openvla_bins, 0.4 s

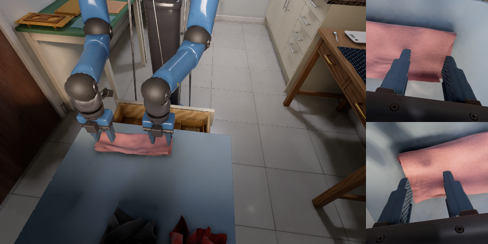R -276 51 694, -3 65 76, 99 10 -5, 45. L -77 62 692, -2 64 76, 99 10 -5, 45. Base. Camera 727, 3 -65 -76

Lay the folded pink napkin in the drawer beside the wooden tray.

127 140 141 128 127 127 121 126 139 141 126 129 129 122 128 128 128
